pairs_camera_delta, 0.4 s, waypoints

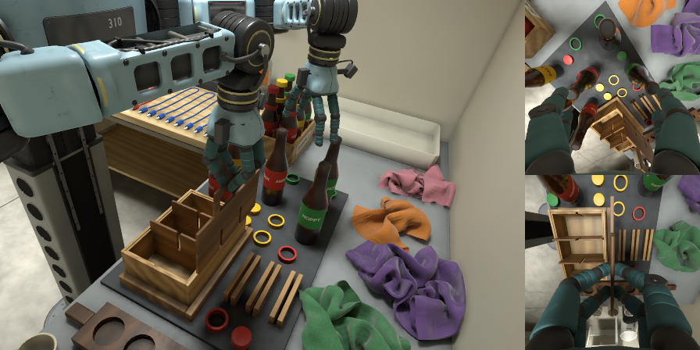R -49 4 553, -9 81 58, 90 32 -30, 0, tips 19 -7 130, 19 7 131, -19 7 131, -19 -8 130. L 101 -112 705, -11 80 59, 45 57 -69, 112, tips 19 66 131, 19 -66 131, -19 -66 131, -19 66 131. Base. Camera 608, 11 -80 -59

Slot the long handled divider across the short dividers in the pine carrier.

R: position x=-83 y=-29 z=+27 rotation rx=+0.3 ry=-0.5 rz=+0.8 thumb thumb_x=+0 thumb_y=+24 thumb_z=-14 index index_x=+0 index_y=-36 index_z=-28 middle middle_x=+0 middle_y=-37 middle_z=-29 ring ring_x=+0 ring_y=+34 ring_z=-26 | L: position x=+0 y=+0 z=+0 | base forward=+0 left=+0 turn_left=+0.0
